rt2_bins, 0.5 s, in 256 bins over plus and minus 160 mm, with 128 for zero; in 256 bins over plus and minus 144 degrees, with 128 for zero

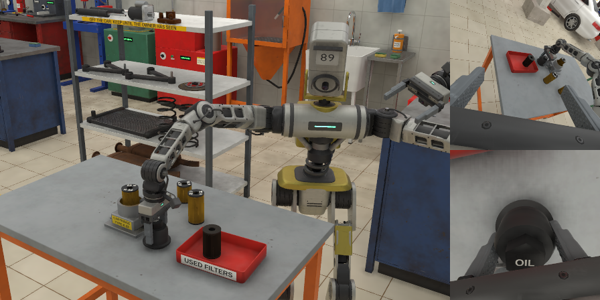R 507 -534 34, 0 0 -100, 94 -35 0, 68. L 407 172 428, 43 -81 -41, -75 -57 34, 110. Base. Camera 1784 -239 815, -93 -6 -36, -7 100 1

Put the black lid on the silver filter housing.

0 126 125 194 128 128 142 120 128 128 128 128 128 128 0 128 128 128
